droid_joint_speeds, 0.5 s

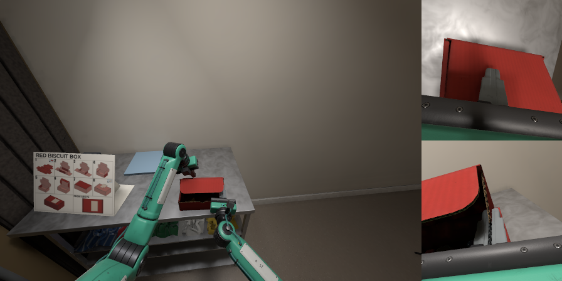R joints 5 12 -37 106 -69 -48 80, 615 -119 962, 99 -14 4, -13 -99 -7, 2. L joints 41 -2 -22 87 25 -104 30, 681 23 1005, 25 -30 -92, -6 -95 30, 0. Torso joints 726. Base. Camera 146 -11 1539, 85 -9 -52, -11 -99 0

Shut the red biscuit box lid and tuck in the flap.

[0.00, 0.00, 0.00, -0.01, 0.00, 0.00, 0.00, 1.00, -0.02, 0.00, 0.00, -0.01, 0.01, 0.01, 0.00, 1.00, 0.000, 0.000, 0.000, 0.000]
